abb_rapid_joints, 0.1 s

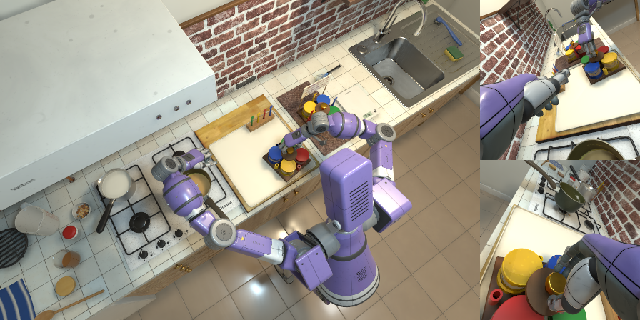R joints 105 51 -71 110 96 -68 -13, 474 -94 144, 0 -1 -100, 34 94 -1, 37, tips 14 20 124, 24 73 125, 6 73 124, -10 42 60. L joints 148 47 -119 46 -30 91 109, 558 333 299, 0 -10 -100, -31 95 -9, 0, tips 65 -95 80, 23 -80 105, 5 -84 111, -13 -79 106. Torso joints 443. Base. Camera 96 435 1411, 33 -21 -92, -53 -85 1
T_ROB_R: MoveAbsJ [105.1,50.8,-70.6,109.7,96.0,-67.5,-13.0], vmax, fine, tool0;
T_ROB_R: g_MoveTo 37.3;
T_ROB_R: Set_thumb [14.0,20.3,124.1];
T_ROB_R: Set_index [23.9,72.6,124.9];
T_ROB_R: Set_middle [5.9,72.5,124.5];
T_ROB_R: Set_ring [-9.8,41.7,59.8];
T_ROB_L: MoveAbsJ [147.6,47.2,-119.5,46.3,-30.2,91.1,109.0], vmax, fine, tool0;
T_ROB_L: g_MoveTo 0.0;
T_ROB_L: Set_thumb [64.9,-95.2,80.0];
T_ROB_L: Set_index [22.8,-80.1,104.7];
T_ROB_L: Set_middle [4.9,-84.0,110.8];
T_ROB_L: Set_ring [-13.3,-78.5,105.8];
Set_torso [442.8];
Set_base [0.0,0.0,0.0];

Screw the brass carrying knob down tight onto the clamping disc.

T_ROB_R: MoveAbsJ [104.3,44.1,-68.6,96.2,111.3,-79.4,-48.1], vmax, fine, tool0;
T_ROB_R: g_MoveTo 37.9;
T_ROB_R: Set_thumb [14.8,20.4,124.1];
T_ROB_R: Set_index [23.9,73.8,124.8];
T_ROB_R: Set_middle [5.9,73.9,124.4];
T_ROB_R: Set_ring [-9.8,40.7,64.8];
T_ROB_L: MoveAbsJ [147.5,47.2,-119.5,46.2,-30.1,91.2,109.0], vmax, fine, tool0;
T_ROB_L: Set_thumb [64.9,-95.2,79.9];
T_ROB_L: Set_index [22.6,-80.6,105.1];
T_ROB_L: Set_middle [4.9,-84.6,111.1];
T_ROB_L: Set_ring [-13.6,-78.2,106.2];
Set_base [0.0,-0.1,0.0];
